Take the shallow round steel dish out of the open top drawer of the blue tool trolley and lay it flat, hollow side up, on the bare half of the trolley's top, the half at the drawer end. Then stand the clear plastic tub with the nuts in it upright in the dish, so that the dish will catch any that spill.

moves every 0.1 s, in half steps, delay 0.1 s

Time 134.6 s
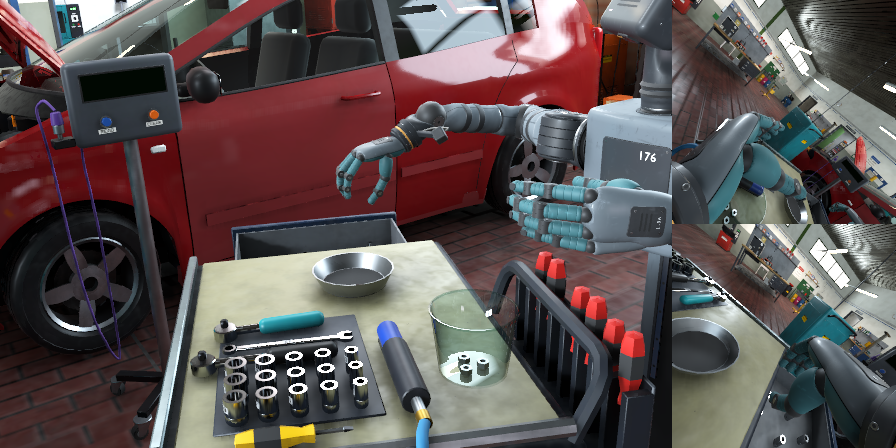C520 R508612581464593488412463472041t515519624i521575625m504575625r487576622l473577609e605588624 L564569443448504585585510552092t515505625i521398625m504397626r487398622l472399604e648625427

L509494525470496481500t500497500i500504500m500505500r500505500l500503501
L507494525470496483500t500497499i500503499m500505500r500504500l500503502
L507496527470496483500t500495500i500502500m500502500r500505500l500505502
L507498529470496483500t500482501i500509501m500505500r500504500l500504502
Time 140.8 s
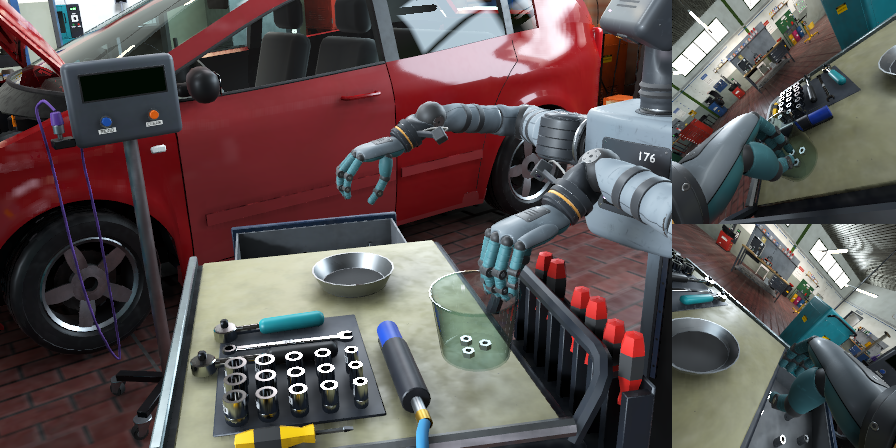C520 R508612581465593488412463472041t515519624i521575625m504575625r487576622l473577609e605588624 L555614472474596490591528532000t516462624i521444626m504451624r487451622l472448610e616583422

L504460500t500486495i499510497r501503499
L502478500t500485494i500511496m500501499l501502499
hold
Lt499484494i500512495m500502499
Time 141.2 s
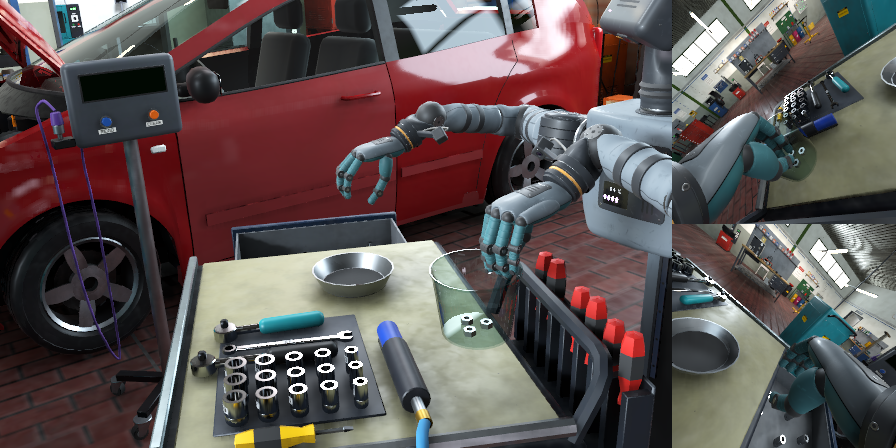C520 R508612581465593488412463472041t515519624i521575625m504575625r487576622l473577609e605588624 L555606472474596490591528532000t517462624i521444626m504451623r488451622l473448610e616578423

Ll500501500
L502498502
L490496521500508502500
L477492544500518502500
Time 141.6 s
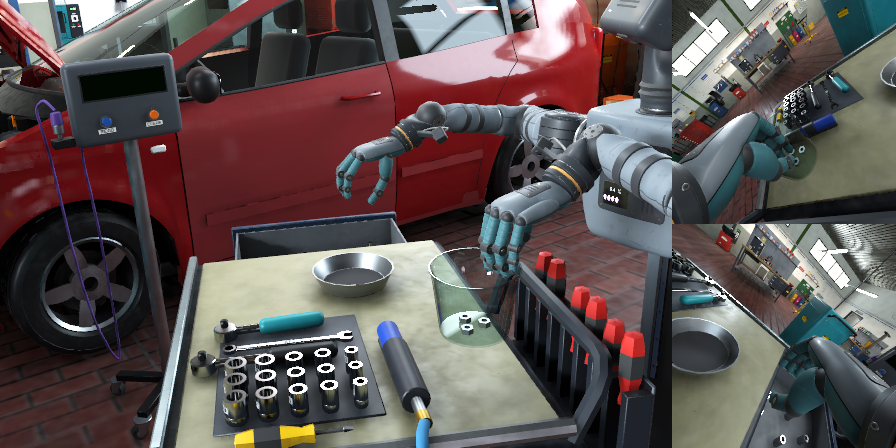C520 R508612581464593488412463472041t515519624i521575625m504575625r487576622l473577609e605588624 L555606473474596490591528531000t517462624i522445626m504452623r488451622l472448610e615578423

L465492565500526502500e461504532
L458492578500532502500
L453494582500534502500i499511496m500501500l501502499
L453494584500534504500
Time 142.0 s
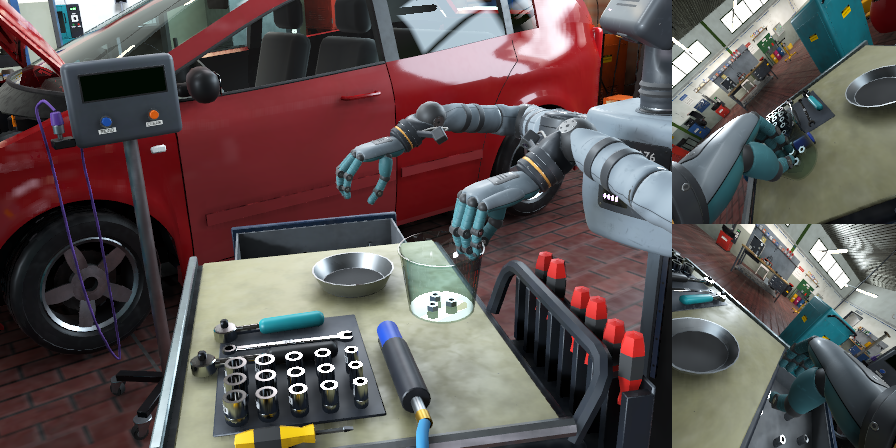C520 R508612581464593488412463472041t515519624i521575625m504575625r487576622l473577609e605588624 L546605488472596496595528511000t517462624i522445625m504452623r488451622l472448610e608578429

L453498586500534504500
L453502586500536504500
L451504585500536504500
L451506585500536504500
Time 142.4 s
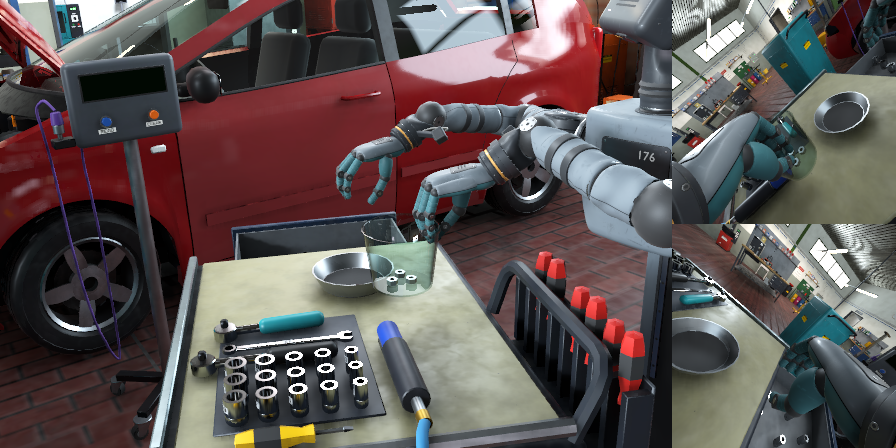C520 R508612581464593489412463472041t515519624i521575625m504575625r487576622l473577609e605588624 L534605508470595503594530486000t517462624i522445626m504452623r488451622l473449609e599578439

L453512586502534502500
L453514584502534502500e474486556
L456516578500532504500e478474558
L461514570500530504500t498484494e480488560
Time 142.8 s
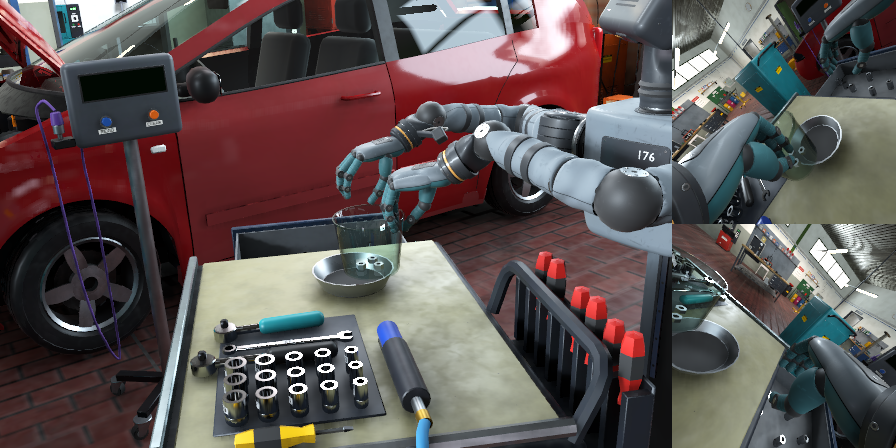C520 R508612581464593489412463472041t515519624i521575625m504575625r487576622l473577609e605588624 L523608527472595510587530462000t517462624i522445626m504452623r488451622l473449609e592577452

L470512555502524504500e485494551
L478506536502516504500e490490539
L490502517
L500500504
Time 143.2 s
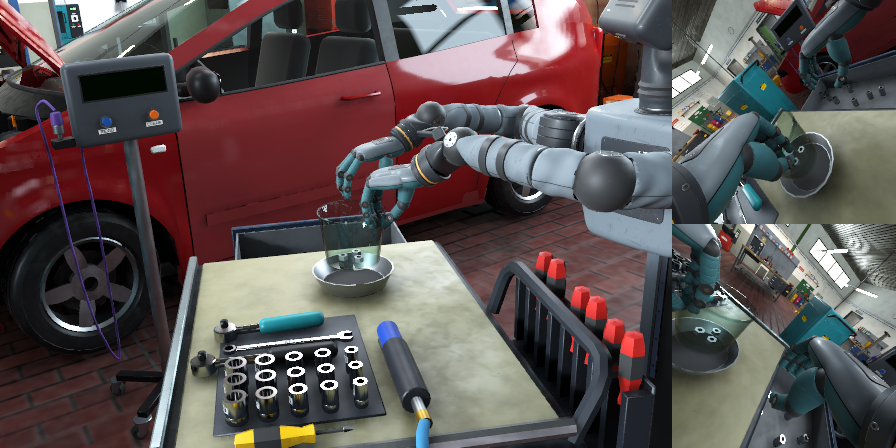C520 R508612581465593488412463472041t515519624i521575625m504575625r487576622l473577609e605588624 L516611538472595515580531448000t517462624i522445626m504452623r488451622l473449609e588574462

hold
hold
L504520498500502500500
L504540500t497484494m500501499
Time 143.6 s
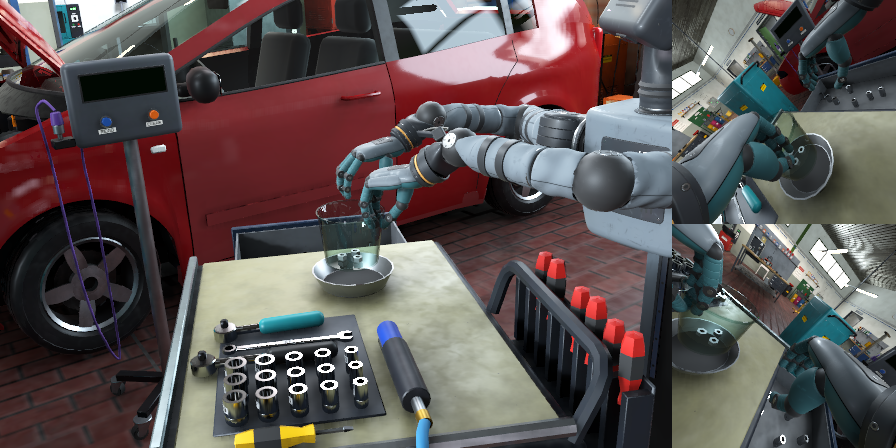C520 R508612581464593488412463472041t515519624i521575625m504575625r487576622l473577609e605588624 L516611538472595515580532448000t517462624i522445626m504452623r488451622l473449609e588574463

L502540500
L504528500500500500500
L504522498
L504516498
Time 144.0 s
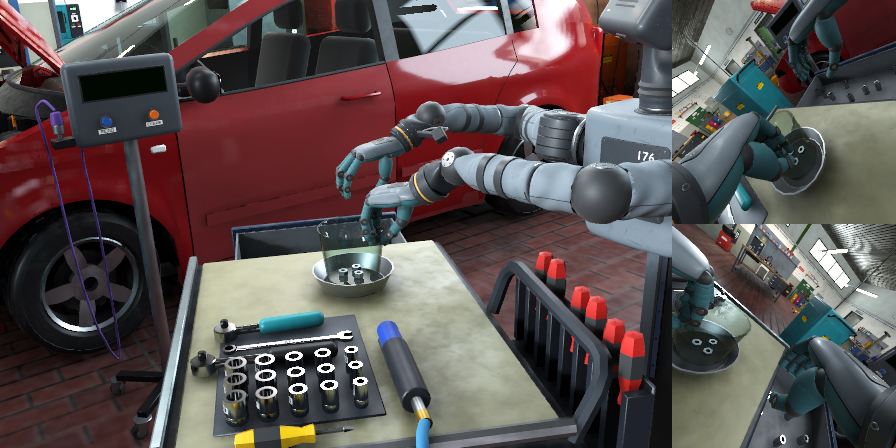C520 R508612581465593488412463472041t515519624i521575625m504575625r487576622l473577609e605588624 L516619538473595515579531448000t516462624i522445626m504452623r488451622l473449609e588578463

hold
hold
L502502498t497485495
hold
Lt497489496i499508497r500502499l500501500
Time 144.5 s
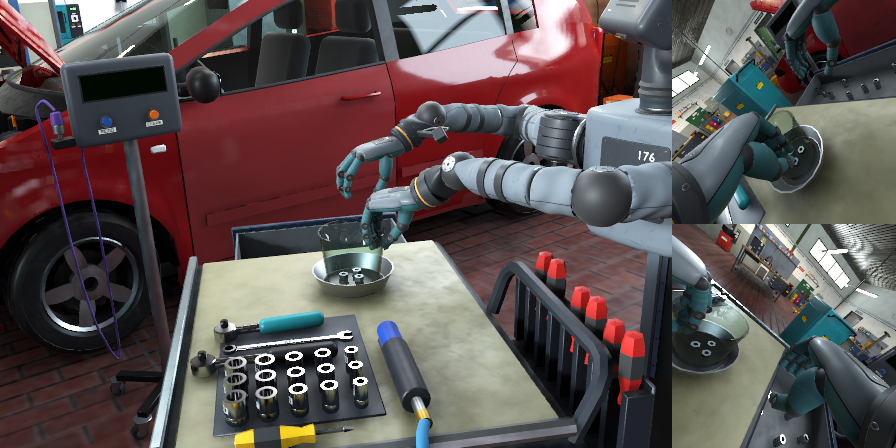C520 R508612581464593488412463472041t515519624i521575625m504575625r487576622l473577609e605588624 L516621538472595515579531448000t516462624i522445626m504452623r488451622l473449609e588580463

Lt499496499i500503499r500501500l500501500
Lt500501500i500499500m500499500r500499500l500499500
Lt500501500i500499500m500498500r500498500l500498500
Lt500502500i500498500m500497500r500498500
Lt499502500i500498500m500497500r500497500l500498500
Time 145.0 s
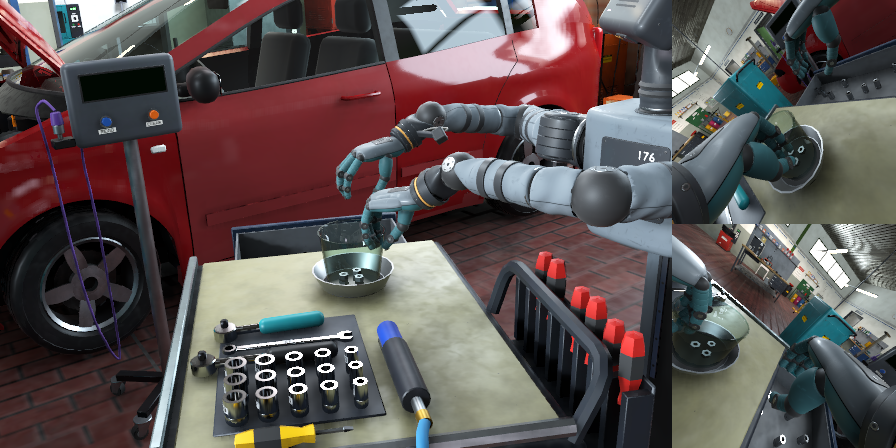C520 R508612581465593488412463472041t515519624i521575625m504575625r487576622l473577609e605588624 L516621538472595515579531448002t517464624i521443626m504451623r488450622l473447610e588580463

Lt499506500i500494500m500492501r500493500l499492500
Lt499510500i500490500m500486502r501487500l500484500
Lt499507500i500492500m500487502r500490500l500486499
Lm500491502r500491500
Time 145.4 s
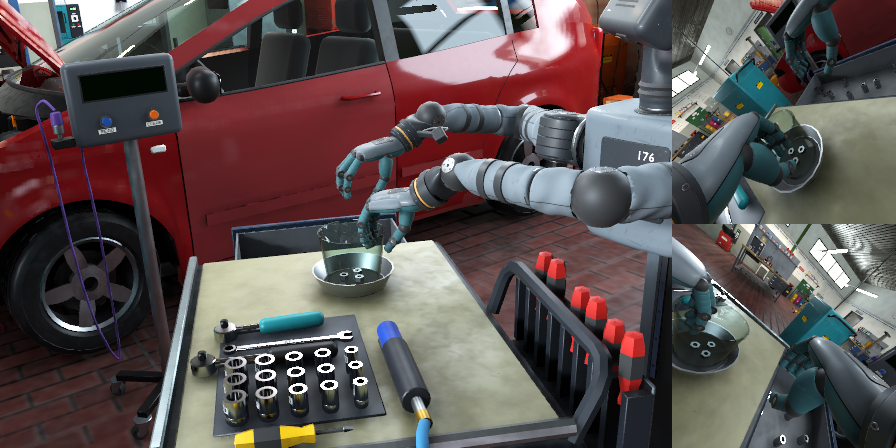C520 R508612581465593488412463472041t515519624i521575625m504575625r487576622l473577609e605588624 L516621538472595515579531448019t516472625i521435626m504439624r488440622l473435610e588580463

Lm500496501r499494500l500497500
Lm500498500
hold
hold
L504494498
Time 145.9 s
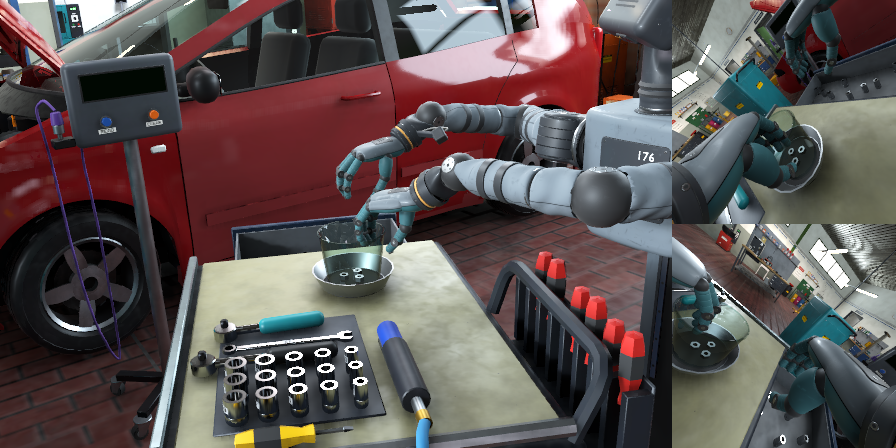C520 R508612581465593488412463472041t515519624i521575625m504575625r487576622l473577609e605588624 L516621538472595515579531448026t515474625i521432626m504433625r487432622l473430609e588580463

L506476499
L508454497
L511440493
L517436490t500502500i500499499m500498500r500498500l500499500
